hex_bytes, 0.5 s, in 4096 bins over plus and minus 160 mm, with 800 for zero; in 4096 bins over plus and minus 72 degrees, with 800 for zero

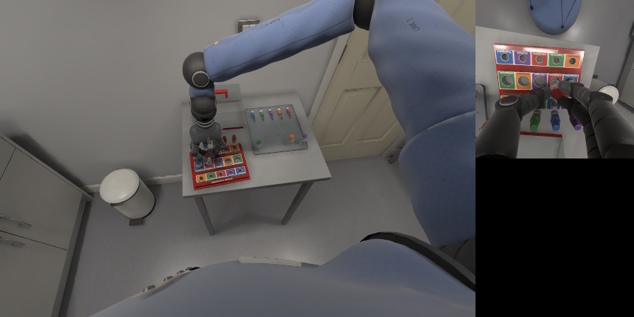R -116 717 475, -6 100 -3, -98 -6 -21, 9, tips 0 -16 177, 15 15 178, -15 15 178. Base. Head -8 57. Camera 1672, 0 84 54, 100 0 0

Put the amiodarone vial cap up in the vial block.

8007F7817800800800FFF800800800800800800800800800800800800800800
